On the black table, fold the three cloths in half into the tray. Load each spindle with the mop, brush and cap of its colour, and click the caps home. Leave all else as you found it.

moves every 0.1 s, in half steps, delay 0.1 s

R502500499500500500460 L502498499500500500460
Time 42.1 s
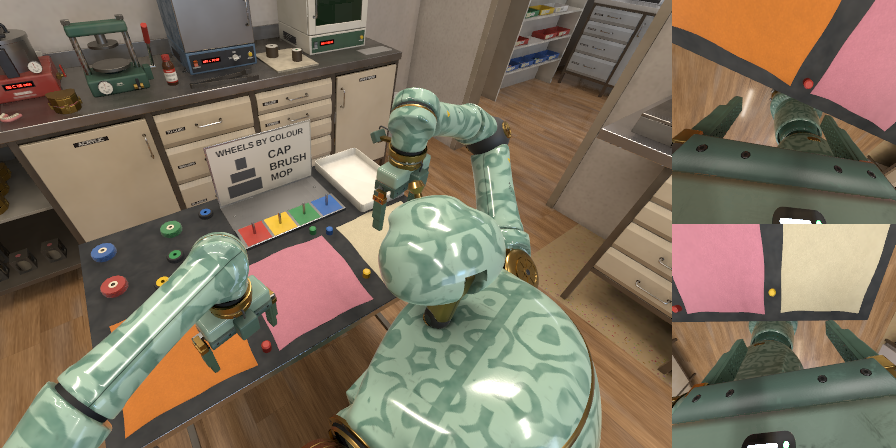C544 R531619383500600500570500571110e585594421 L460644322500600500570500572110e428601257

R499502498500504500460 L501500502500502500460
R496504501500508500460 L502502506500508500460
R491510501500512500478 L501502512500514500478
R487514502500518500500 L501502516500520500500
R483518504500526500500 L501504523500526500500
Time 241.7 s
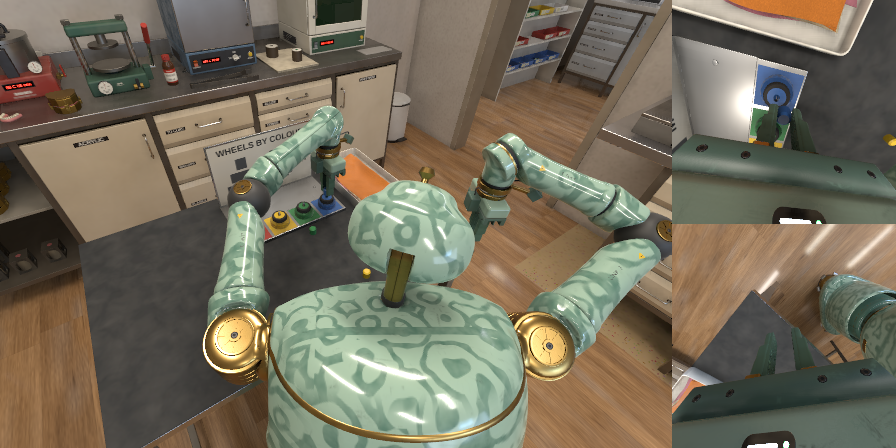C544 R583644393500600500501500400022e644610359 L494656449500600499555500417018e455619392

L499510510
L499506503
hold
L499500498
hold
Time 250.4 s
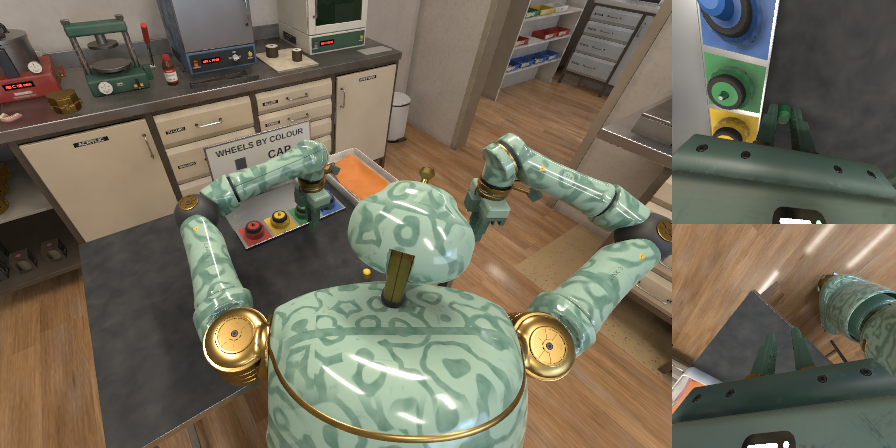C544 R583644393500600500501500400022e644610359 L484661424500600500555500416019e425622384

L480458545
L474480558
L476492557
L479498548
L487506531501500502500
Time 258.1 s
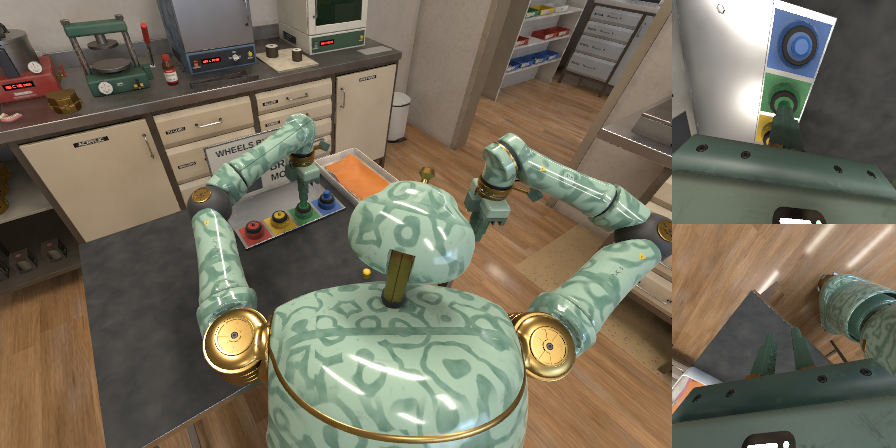C544 R583644393500600500501500400022e644610359 L477657440500600501555501416000e432621386

L499520498
L499522498
L499526498
L499528498
L499530498
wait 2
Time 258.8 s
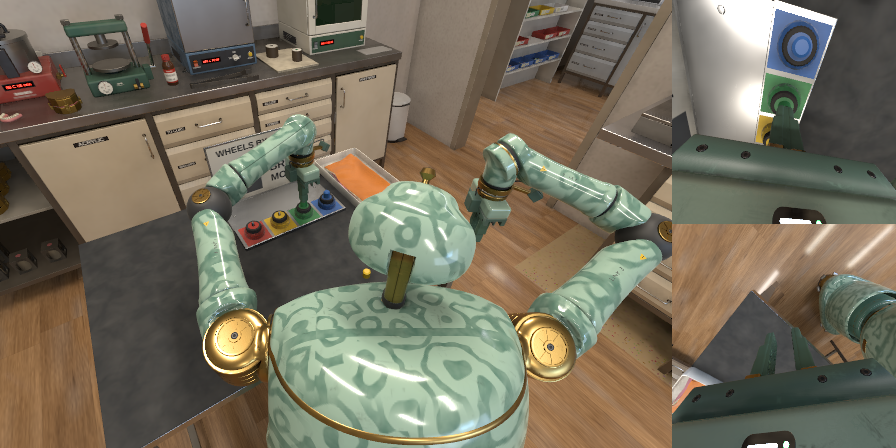C544 R584644393500600501501501400022e644610359 L477657440500600502555501416000e431621386

L500502500498500501500
hold
R500498500
hold
L499502498499500498500
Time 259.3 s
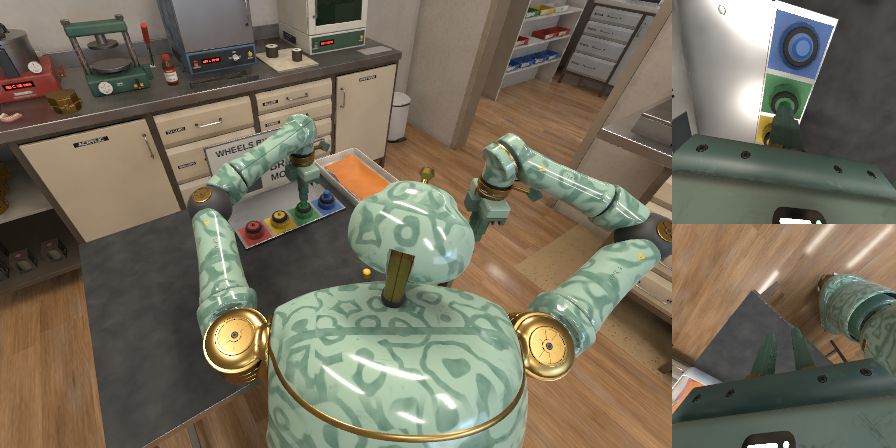C544 R583644393500600500501500400022e644610359 L477657441500600501555501416000e432621387

hold
L499500496498500501531
L499498496
L501498494
hold
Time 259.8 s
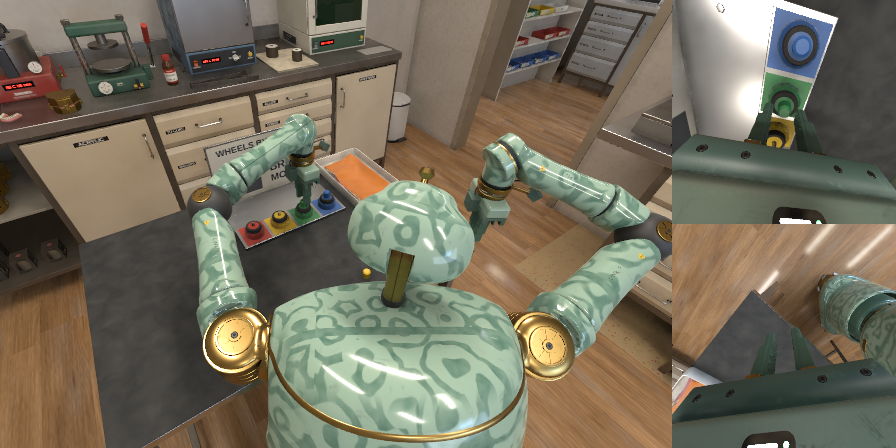C544 R583644393500600500501500400022e644610359 L477657440500600500555500416031e432620386

L499502496
L501512497
L499518498
L499516498
L500512500
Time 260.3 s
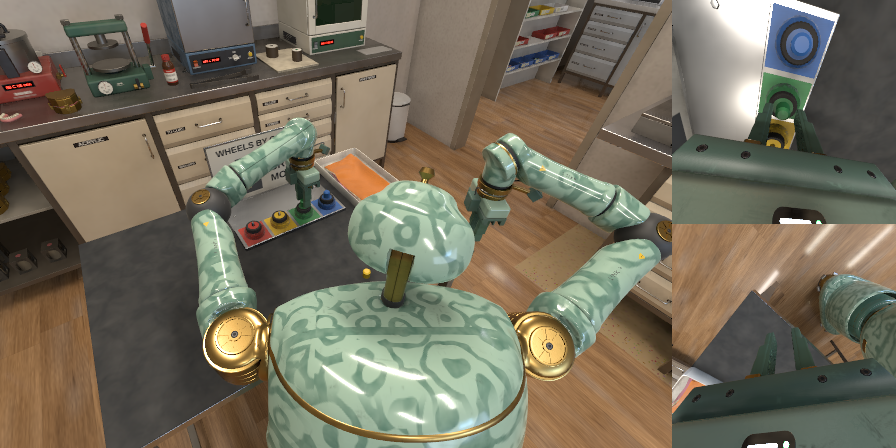C544 R583644393500600500501500400022e644610359 L477660440500600500555500416031e431622386

L502506499
hold
L499500498
hold
hold
L502500499500500500469
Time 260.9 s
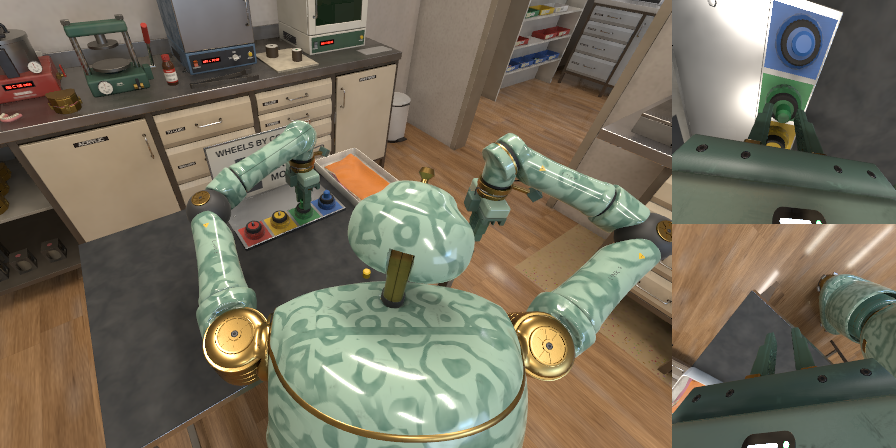C544 R583644393500600500501500400022e644610359 L477661440500600500555500416031e431623386

hold
hold
hold
hold
hold
L502498496
L502496496
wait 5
L501498497
hold
hold
hold
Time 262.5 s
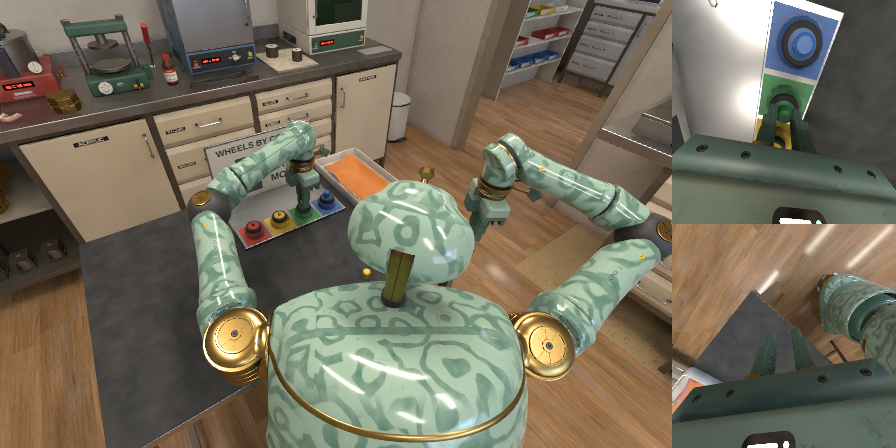C544 R583644393500600500501500400022e644610359 L477661440500600500555500417019e431623387

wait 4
L499498498500500500519
hold
hold
hold
L502496499
L501484497
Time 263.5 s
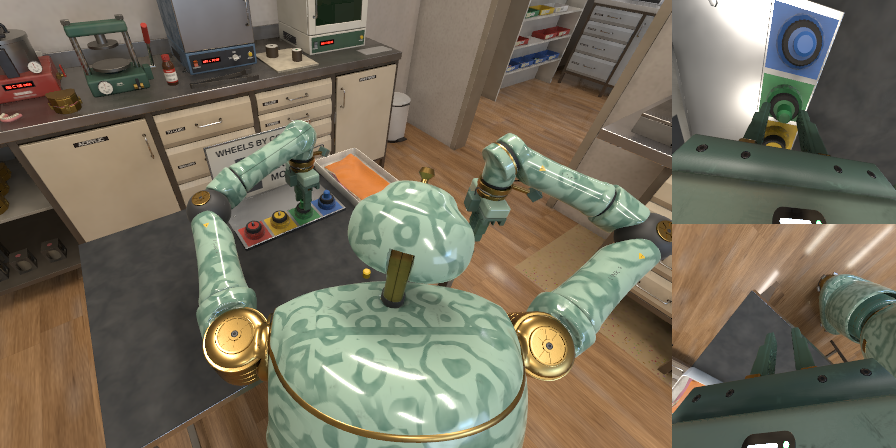C544 R583644393500600500501500400022e644610359 L477661440500600500555500417038e431623387

L504472495
L510464486
L518468473
L533482456
L546496440499500498500
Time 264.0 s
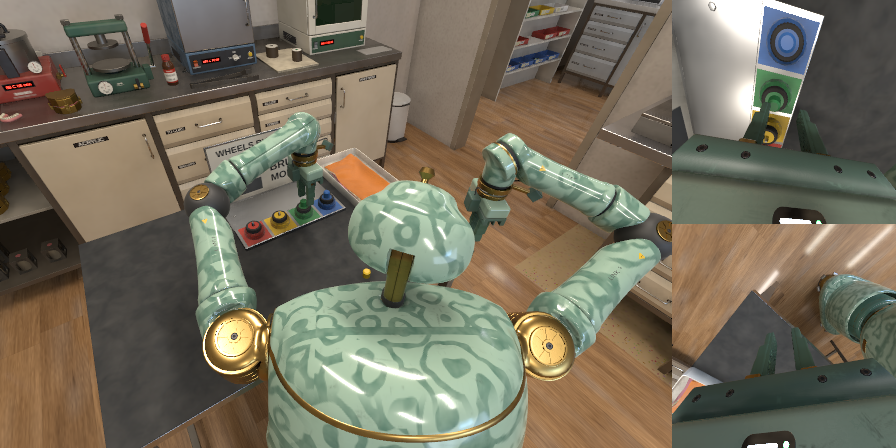C544 R583644393500600500501500400022e644610359 L482654434500600500555501417038e431617385

L553502433
L553504433
L553504433
L552504431
L552504431
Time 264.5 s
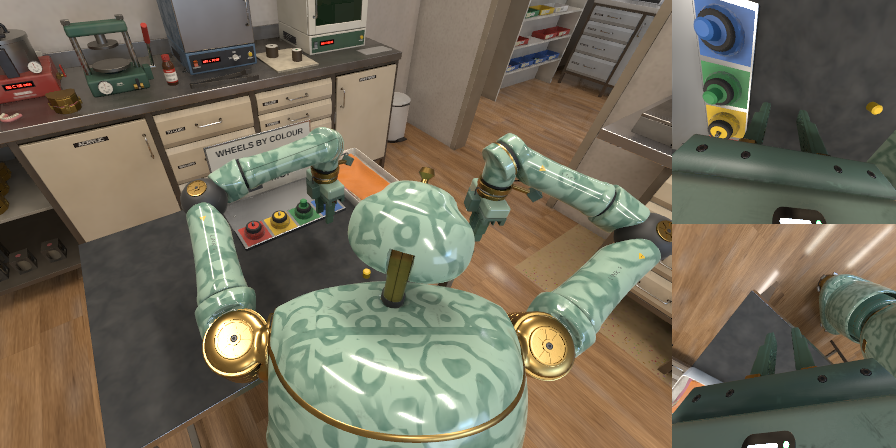C544 R583644393500600500501500400022e644610359 L496655416500600500555500417038e431613385

L553502433e518492505
L553502433499502498500
L553504433
L553504433
L552504434
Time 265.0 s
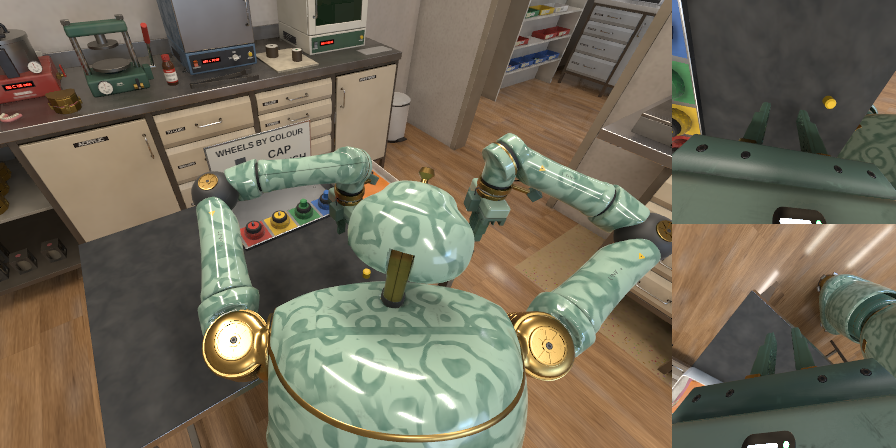C544 R583644393500600500501500400022e644610359 L510657397500600500554500416038e439609386

L552508434
L546516440
L531534457
L516548477e514534514
L508550490e507540514
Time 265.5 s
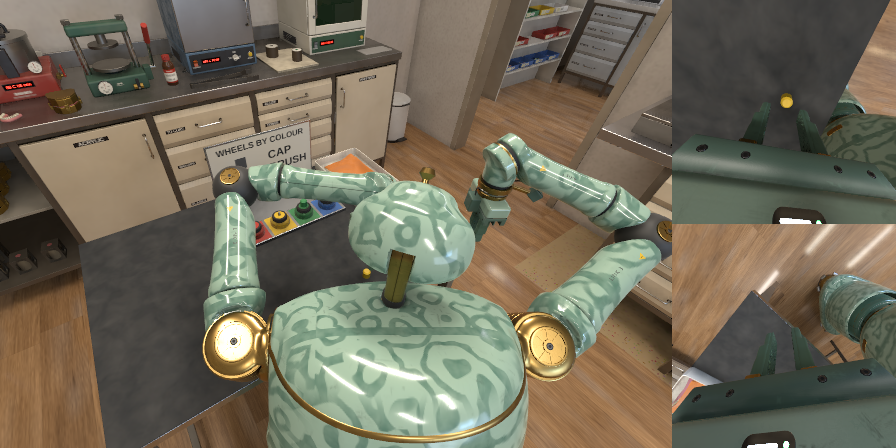C544 R583644393500600500501500400022e644610359 L521664384500600499554500416038e448610389

L502542496502500499500e502534511
L499530498
L500520500
L500510500
hold
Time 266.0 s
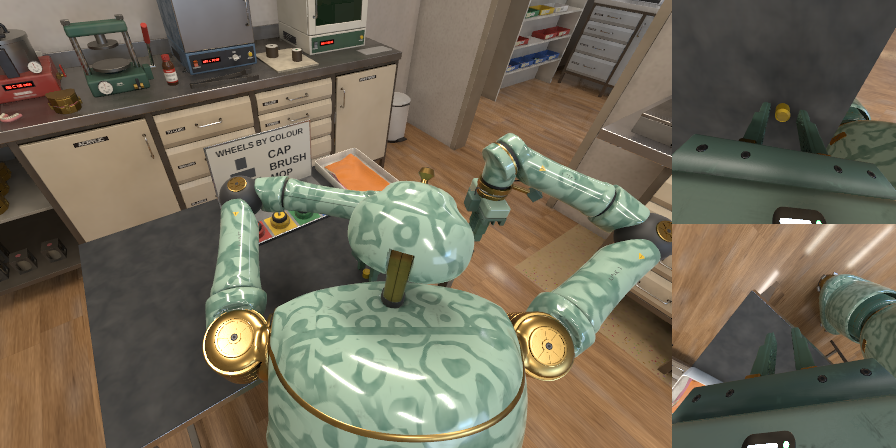C544 R583644393500600500501500400022e644610359 L521672384500600500555500416038e449616390

hold
L499498498500500500462
hold
hold
hold
hold
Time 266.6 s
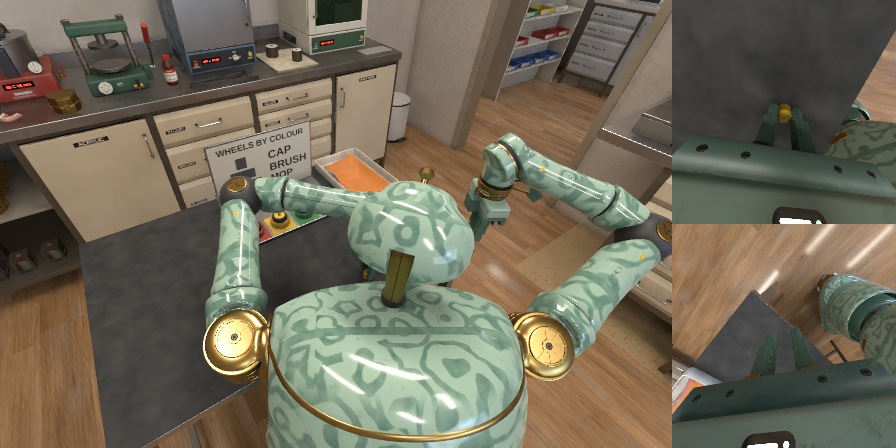C544 R583644393500600500501500400022e644610359 L521672384500600500555500416019e448616390

hold
L501488497
L501474497
L500460500
L497450502
L485442510
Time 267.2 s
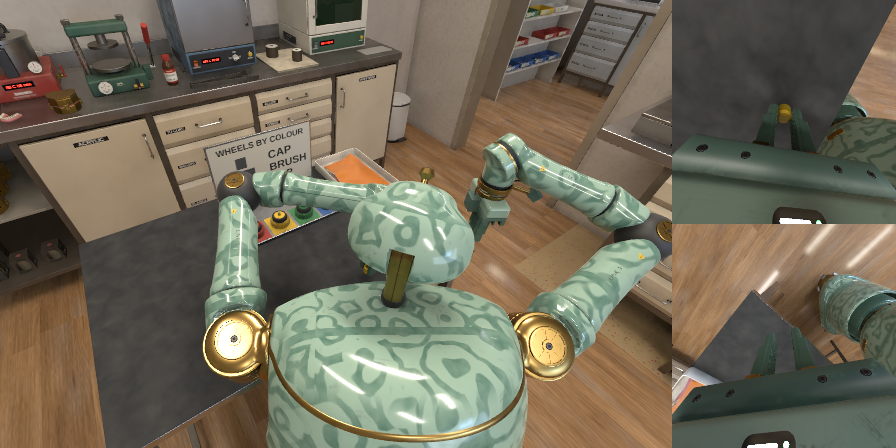C544 R583644393500600500501500400022e644610359 L521664384500600500554500416019e448610389

L470442520
L450464534
L438486544e444514489
L436498548
L436500548
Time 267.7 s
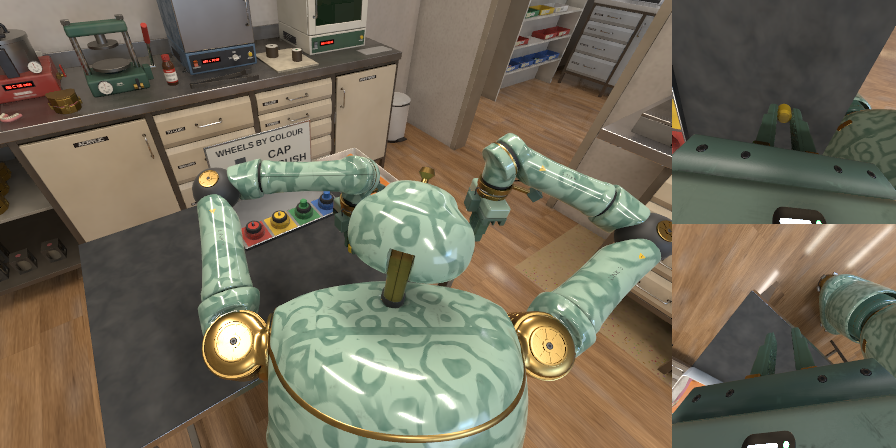C544 R583644393500600500501500400022e644610359 L507656394501600500554499416019e435609385

L435500546
L435498546
L436498548
L436498548
L435498546
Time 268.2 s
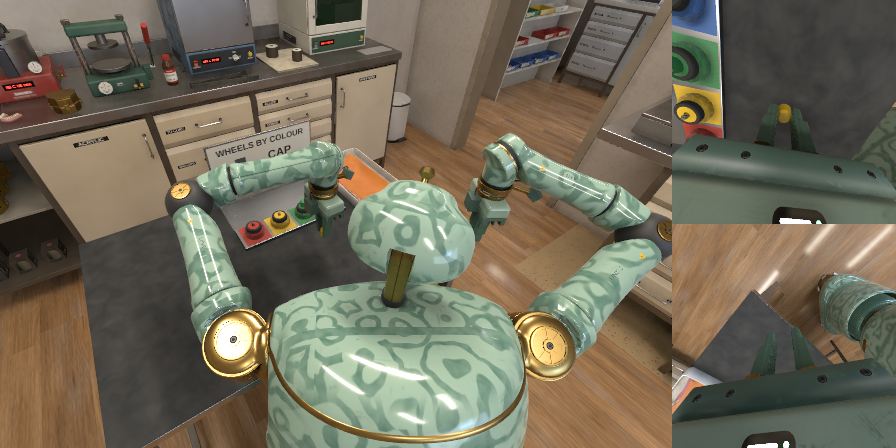C544 R583644393500600500501500400022e644610359 L489656407501600500554499416019e423613380

L435500546
L438500547
L438498547e480518492
L436498548e484518494
L438498547e487514495
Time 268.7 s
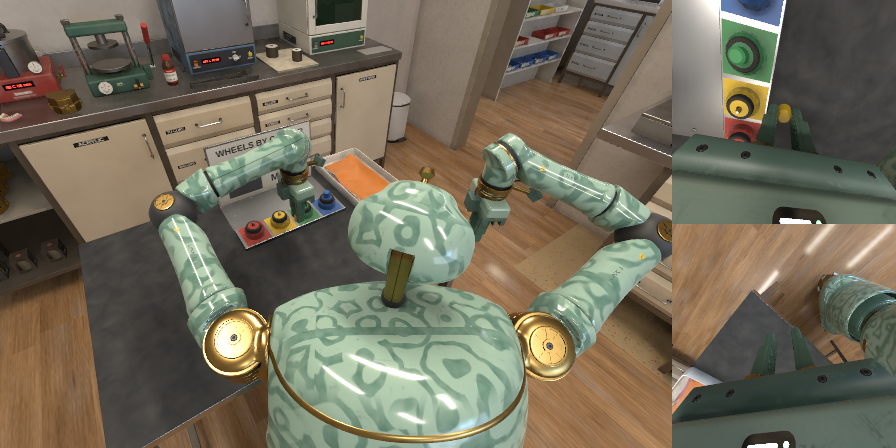C544 R583644393500600500501500400022e644610359 L471656421501600500554499416019e416618377

L445496540e493508497
L455500530498500501500e497508499
L470506520
L485510513
L493508504
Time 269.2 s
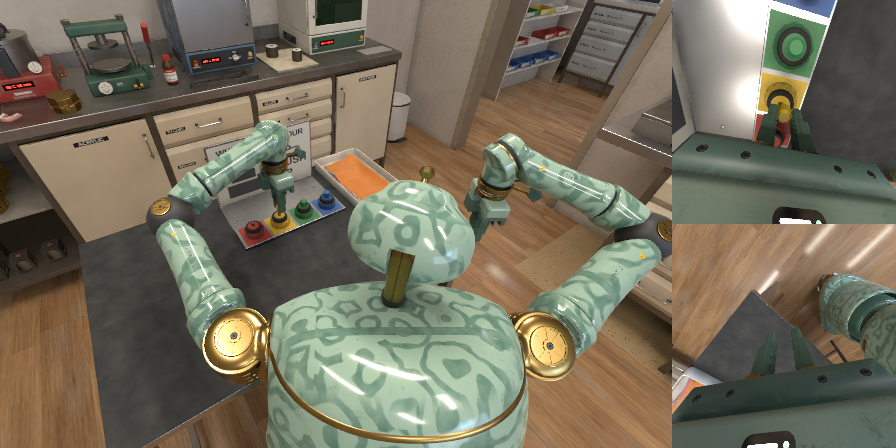C544 R583644393500600500501500400022e644610359 L461657429501600499554499416019e415621377

L499506498
hold
L500500500
hold
hold
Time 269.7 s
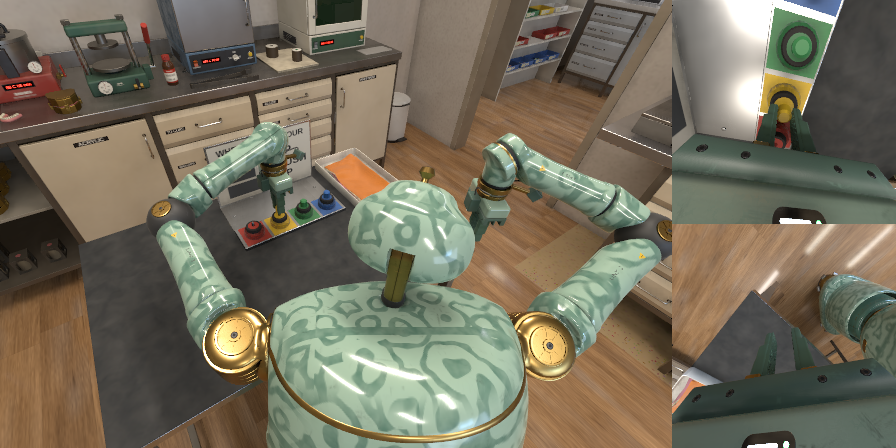C544 R583644393500600500501500400022e644610359 L461658430500600499554499416019e414622377

hold
L501500497
hold
L499500498
L499500498
L499502498
hold
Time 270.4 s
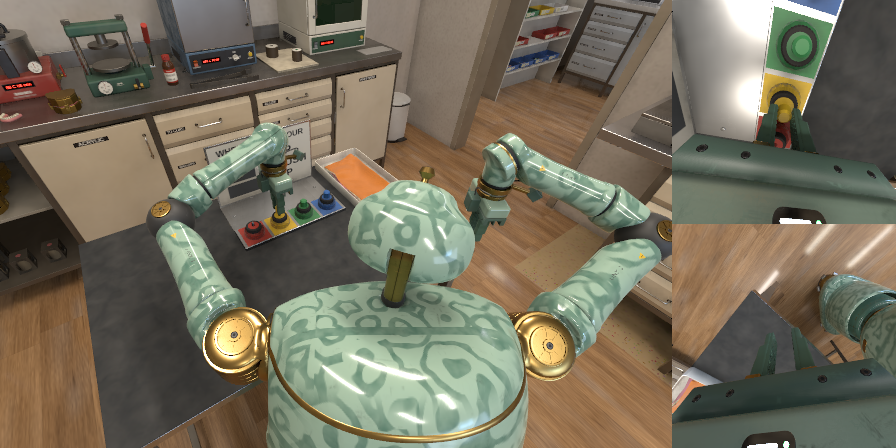C544 R583644393500600500501500400022e644610359 L460658429500600499554499416019e414622377

L501502497
L501504497
L500504500
L500504500
L499504498
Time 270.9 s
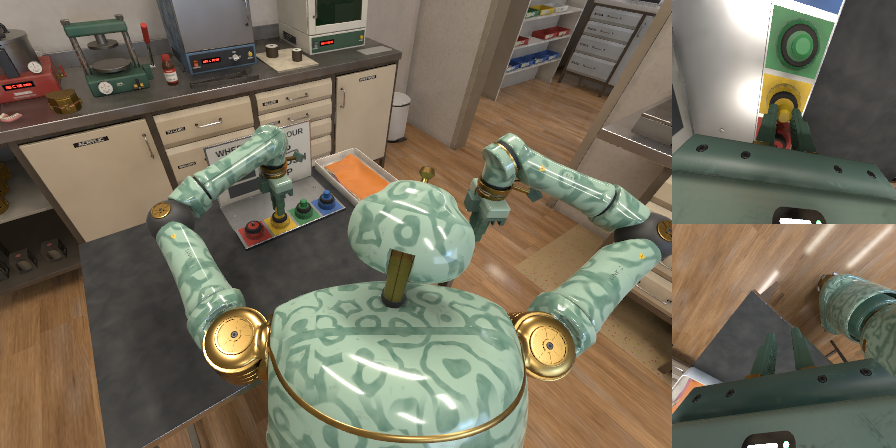C544 R583644393500600500501500400022e644610359 L460660429500600499554499416019e414623377

L499506498
hold
L502504499
L502506499
L500510500
L500512500500500500500
L499514498
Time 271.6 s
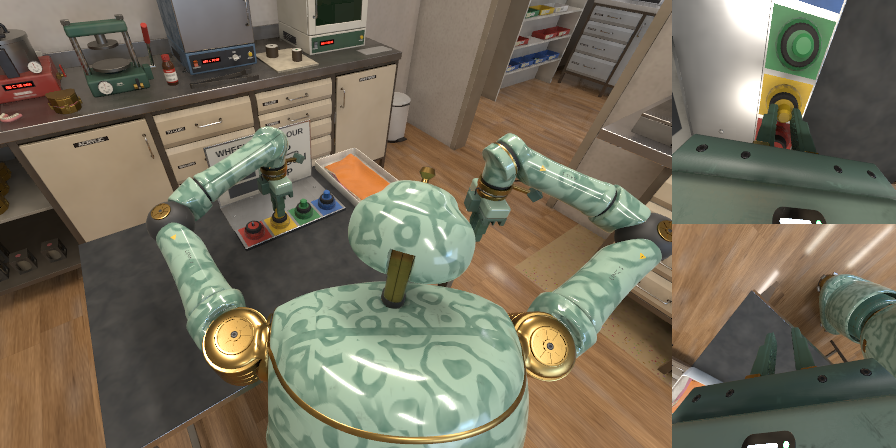C544 R583644393500600500501500400022e644610359 L460660429500600500555500416019e414623376

L499516498
L500518500
L500520500
hold
hold
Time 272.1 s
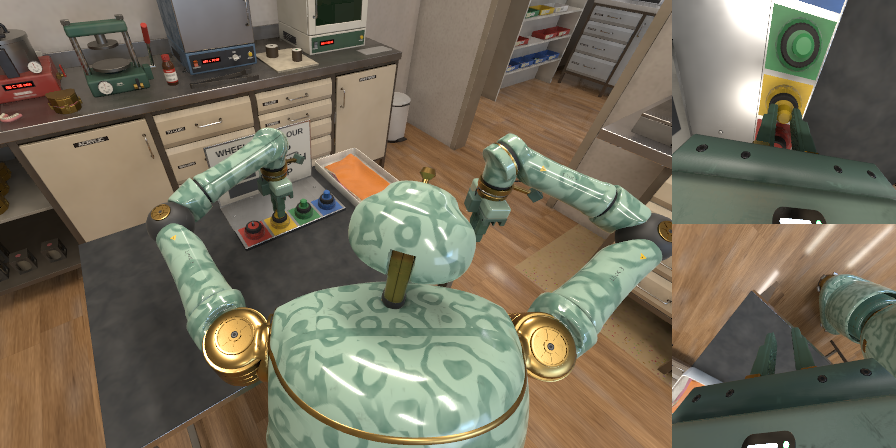C544 R583644393500600500501500400022e644610359 L460661429500600500555500416019e413624376

L500510500
L500506500
L500502500
L500498500
L500496500
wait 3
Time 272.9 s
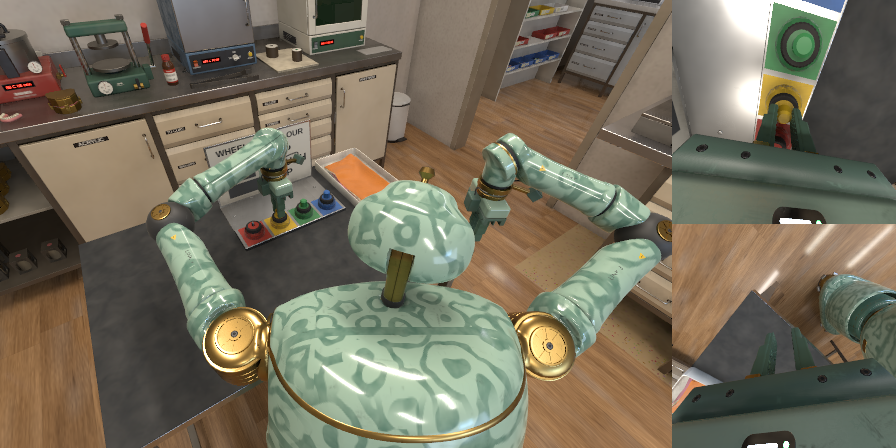C544 R583644393500600500501500400022e644610359 L460661429500600500555499416019e413624376

hold
L500498500
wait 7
L500498500500500500519
hold
hold
L501500497
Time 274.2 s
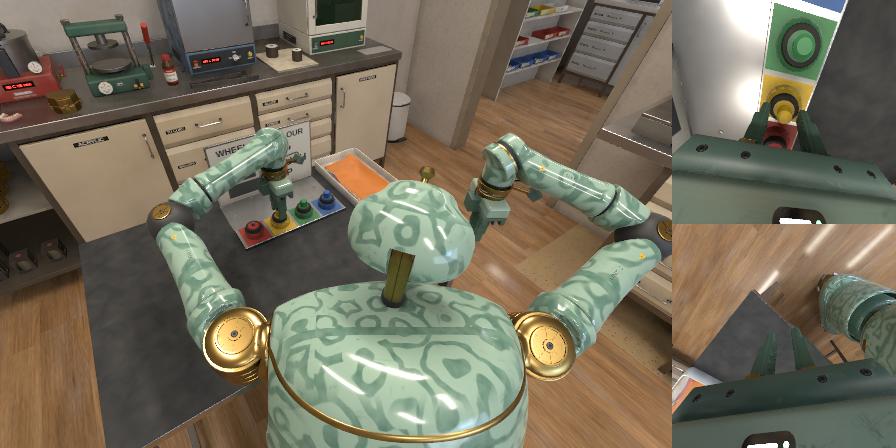C544 R583644393500600500501500400022e644610359 L460661429500600500555500416038e414623377

L501498497
L499488498
L500478500
L502470499
L499466498
L499470498502498499500
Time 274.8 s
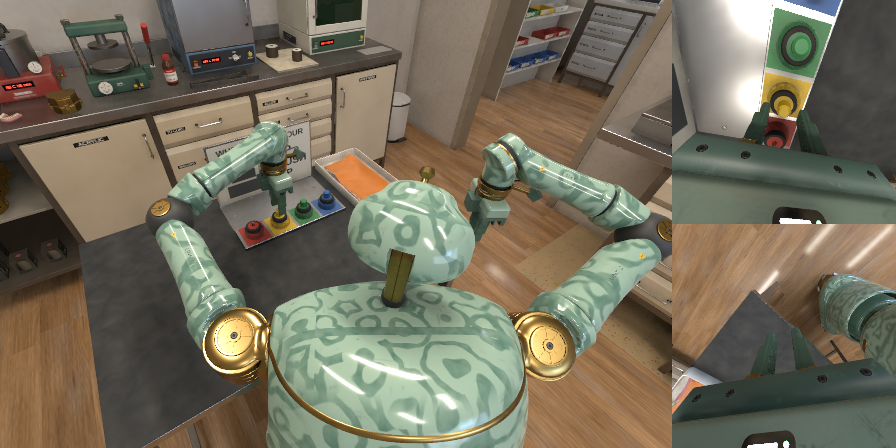C544 R583644393500600500501500400022e644610359 L460655429500600500555500416038e414619376

L500480500
L500490500
hold
hold
B500499501
B501493506
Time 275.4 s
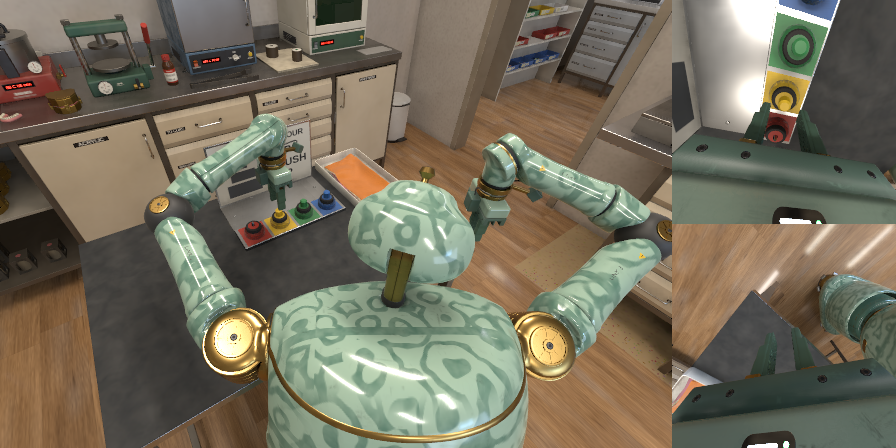C544 R583644393500600500501500400022e644610359 L460653429501600500555500417038e415618376

B502484516
B504473528
B505462538
L502498499 B507453546
B508447552
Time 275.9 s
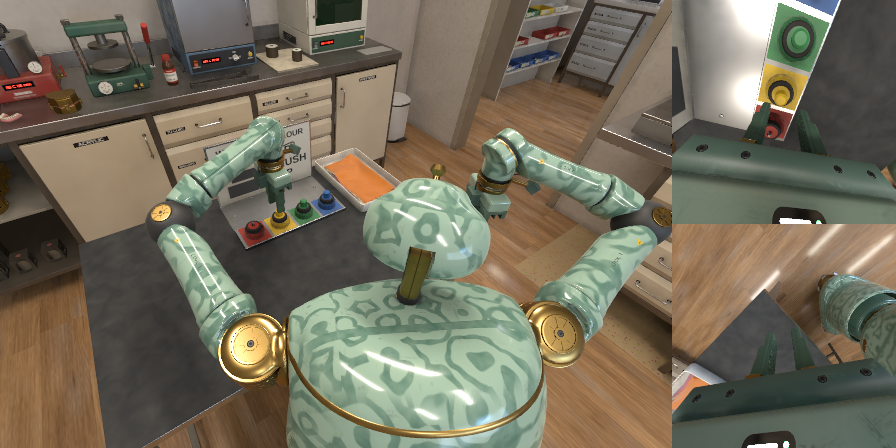C544 R586644401500600500511500401022e651610376 L460653425501600500563500423038e421618366

B510442558
B511438562
B511436564
B510437563
B510439561
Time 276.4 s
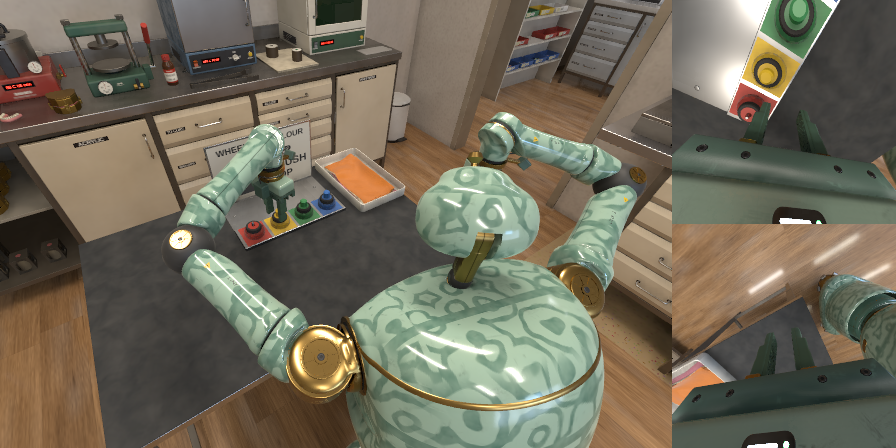C544 R590644421500600500534500406022e658610412 L462653415500600500579500439038e438618348

B510443557
B508450550
B506457542
B505466534
B504476524
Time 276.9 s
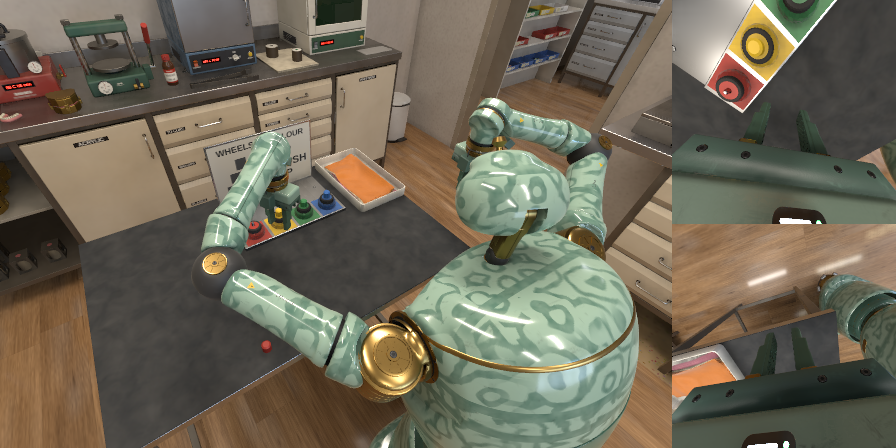C544 R589644438500600500551500414022e658610441 L465652407500600500590500456038e453618338

B502487514
hold
hold
hold
hold
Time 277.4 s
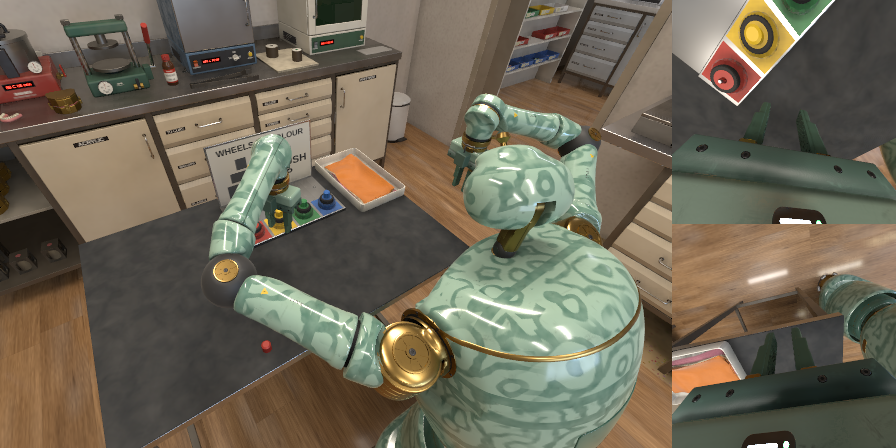C544 R588644441500600500554500416022e657610445 L465652406500600501591500459038e455618336

L501500487500504500506
L501502473500506500500
L501504458500510500500
L500506447500514500500
L500508432500518500500
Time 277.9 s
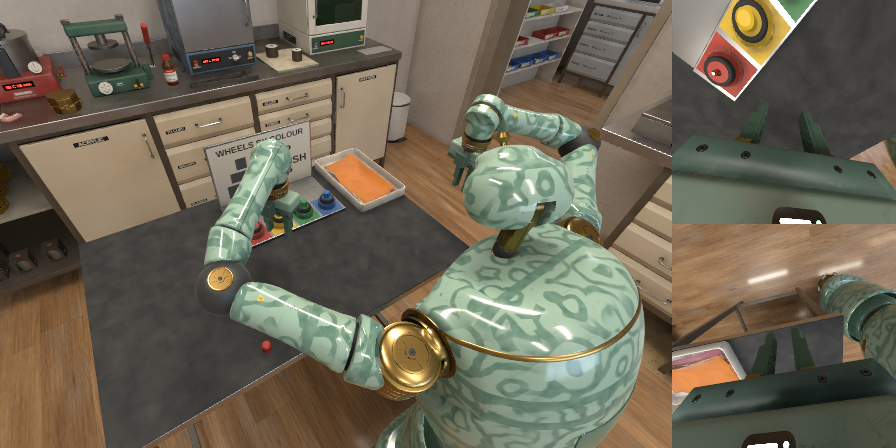C544 R588644441499600500554500416022e657610445 L465653399500600501589500454044e452619328

L501508420499520498500
L501510415499522498500
L500510413498522501500
L501510415497522499500
L501510415499522498500
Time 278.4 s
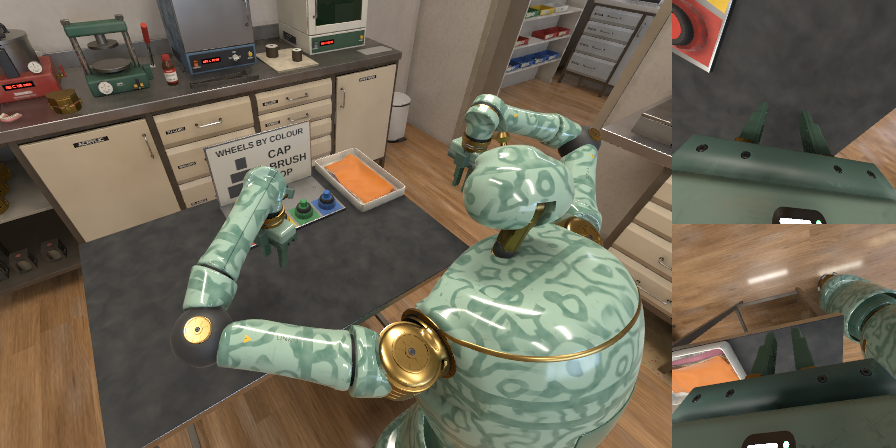C544 R588644441499600500554500416022e657610445 L464656377500600501578501437044e449623307

L502512414499522498500
L500510413498522501500
L501510415498522501500
L501510415497522499500
L500510413497520499500
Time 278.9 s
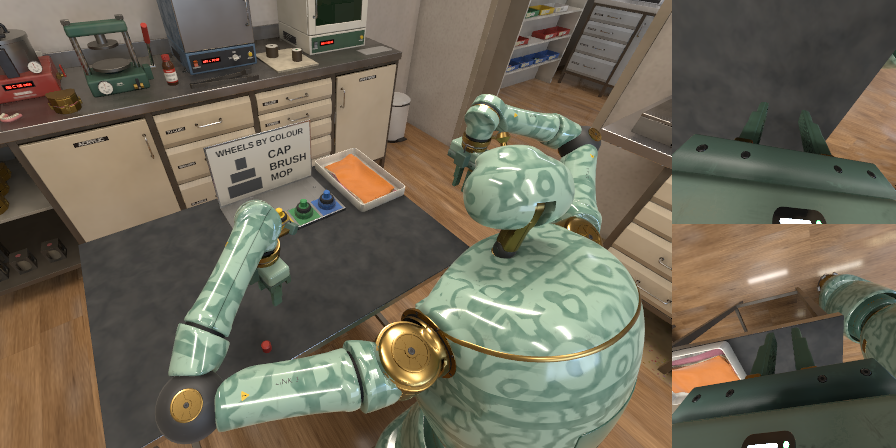C544 R588644441499600500554500416022e657610445 L465660354499600501563501422044e453628283

L500512418499516498500
L501522430499510498500
L500530447
L500536468
L501538487
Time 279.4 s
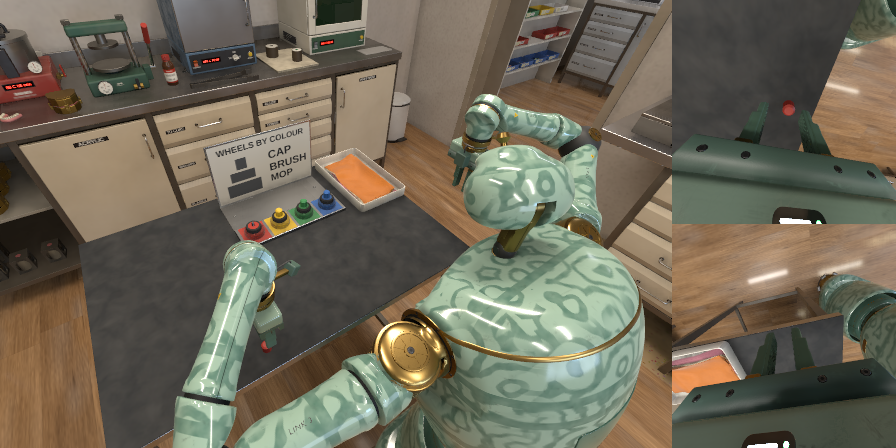C544 R588644441499600500554500416022e657610445 L464666336500600501555500416044e462632265

L501532497
L499522498
L499512498
hold
hold
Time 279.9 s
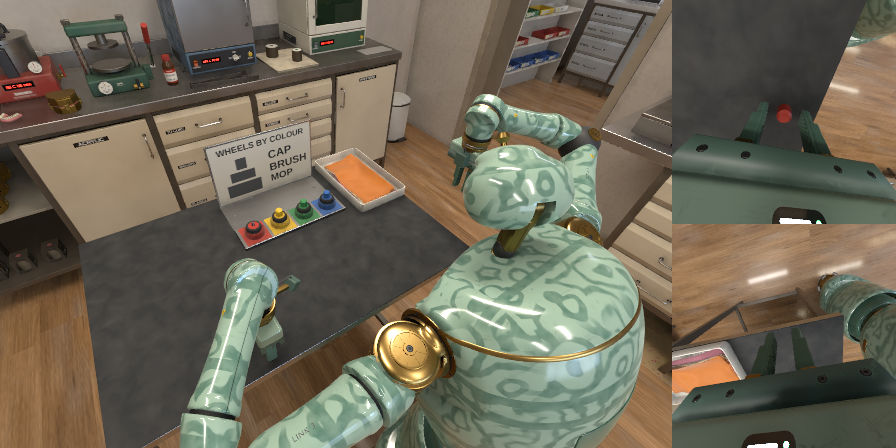C544 R588644441500600500554500416022e657610445 L464673335500600500555500416044e463633264

hold
L502498499500500500460
L502498499500500500460
L500498500500500500465
hold
hold
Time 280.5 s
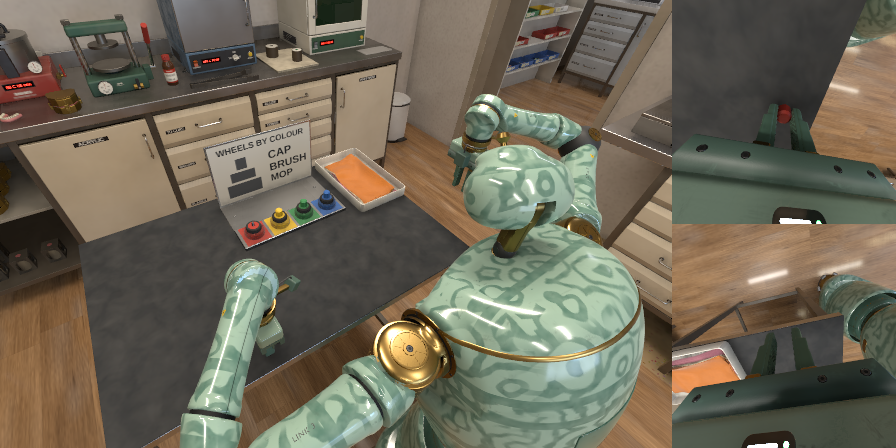C544 R588644441500600500554500416022e657610445 L464672335500600500555500416018e463633264

L502500499
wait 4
L500486500
L501472502
L498460508
L495456521
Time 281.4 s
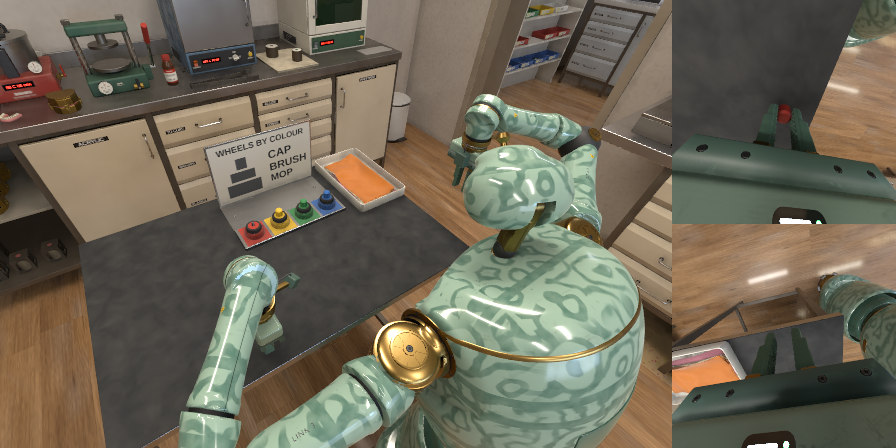C544 R588644441500600500554500416022e657610445 L464668335500600500555500416018e462632266

L490464546
L484476569
L482486580
L480490581501500502500
L480490581
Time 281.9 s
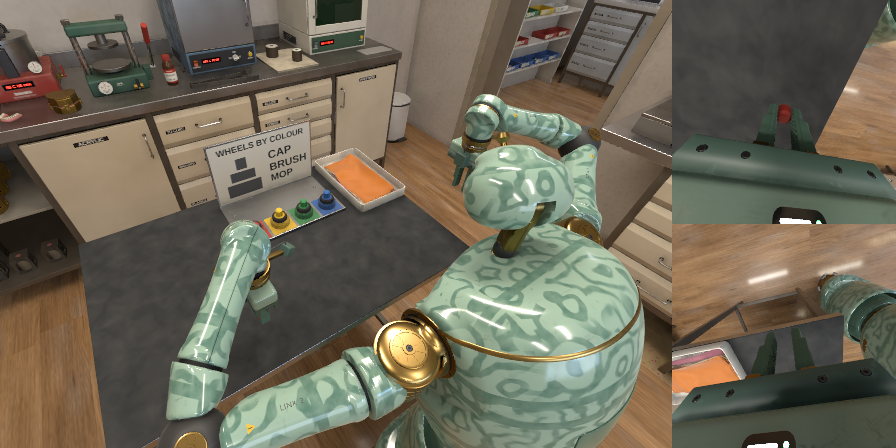C544 R588644441500600500554500416022e657610445 L460661351501600499555499416018e452629286

L478490582e482482580
L478490582e487484577
L481488583
L480490581
L478490582
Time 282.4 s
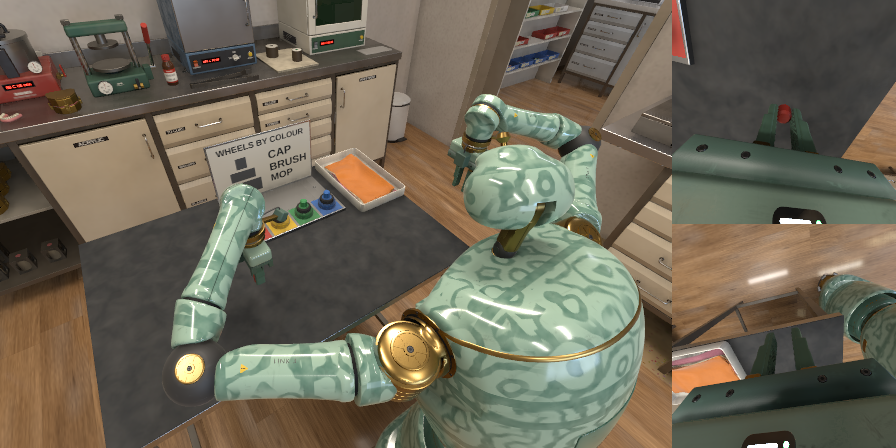C544 R588644441500600500554500416022e657610445 L455658374501600499555499416018e449626308

L478490582
L480490581
L480490581
L478490582
L478492582
